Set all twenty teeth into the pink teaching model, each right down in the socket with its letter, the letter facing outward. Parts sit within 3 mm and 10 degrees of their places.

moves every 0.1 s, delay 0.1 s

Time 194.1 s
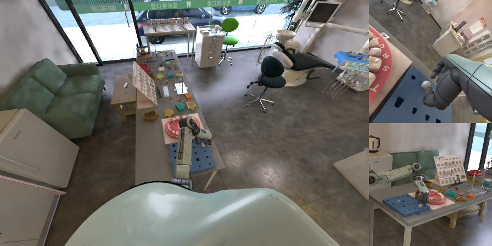C551 R538699366503598480598500518015t523532629i523581631m508552590r487548580e499656283 E465552

R500515500
R500511500
R500506500
hold
hold
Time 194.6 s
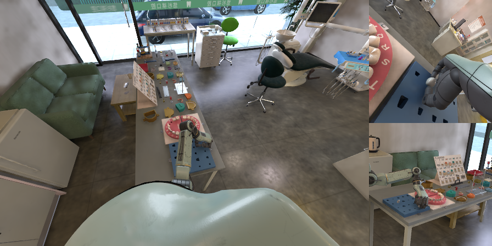C551 R538706365504598479599500516015t523532629i523581631m508552590r487548580e499657282 E465552

Rt499504500i500496500
R500501500t500505500i501495500
Ri501495500
Ri500495500
Ri500495500
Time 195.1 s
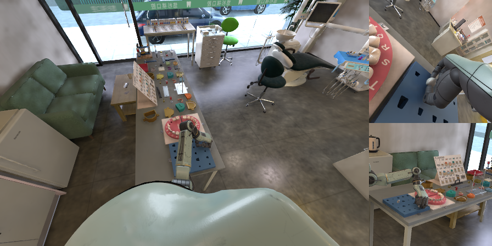C551 R538706365504598479599500517009t522536629i524576630m508552590r487548580e498657282 E465552

Rt500497499i499500500
Rt500501498i500498499m500500498r500500499
Rt500506497i501495497m500499496r500500496
Rt501509497i502491496
Rm500500496r500500496
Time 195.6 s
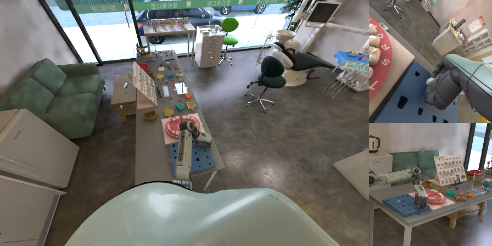C551 R538706365504598479599500517007t522537628i524573630m508552588r487548578e498657282 E465552

R500498500t501509497i502491497m500500496r500500497
R500493500m500500496r500500497
R499487501t501510496i501491496m500500496r500500497
R499481501500499500500i501491496m500500496r500501497
R495480504500494500500m500500496r500501497
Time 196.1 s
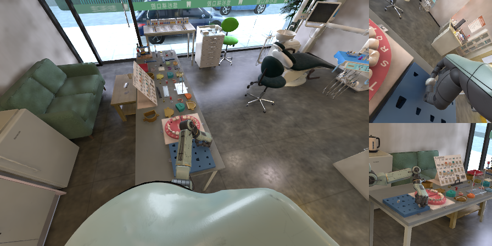C551 R538703365504598479599500517005t523537628i525572630m508552582r487549573e498657283 E465552

R489482510500488500500
R483486515500482500500m500501498r500501497
R479489519500477501500
R475492522500474501500
R473492525500472501500m500501499r500502499
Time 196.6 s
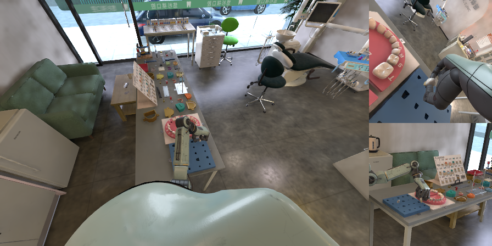C551 R531694372509598481591500542006t523537629i525572630m508553577r487550568e497657282 E465552

R472493526500470501500
R471494527501469501500
R470495527501468501500
R470495527500468501500
R470496527500468501500
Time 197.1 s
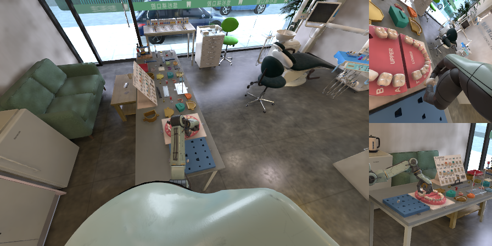C551 R517691385516598487558502582006t523537629i525572630m508554576r487552567e495657283 E465552

R470497527500469501500
R470497527501469502500
R470498527500469502500
R471498526500469501500
R472499525500470501500
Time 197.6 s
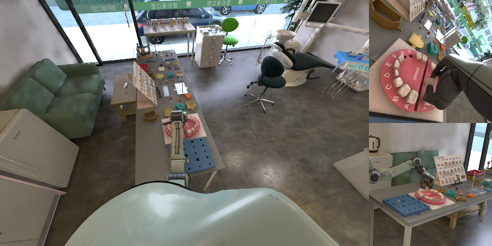C551 R499689402521598498495503600006t523537629i525572630m508554576r487552567e495653290 E465552

R474500524500473502500
R476500522500475502500
R478501519500477501500
R480502518500479501500
R482503516500481501500
